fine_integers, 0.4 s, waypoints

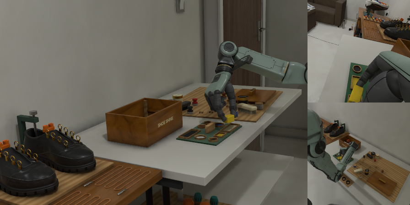R 490 231 66, -32 12 -94, 39 92 -2, 20, tips 20 29 149, 20 82 150, 8 53 77, -13 51 68. Base. Camera 85 1625 481, 44 -87 -24, -90 -44 -5
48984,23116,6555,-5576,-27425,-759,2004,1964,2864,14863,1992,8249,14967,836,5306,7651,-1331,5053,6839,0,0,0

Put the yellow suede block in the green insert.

50365,29193,4465,-1890,-27900,-312,522,2069,4094,14637,2147,7103,14695,835,5386,7583,-1329,5097,6757,0,0,1
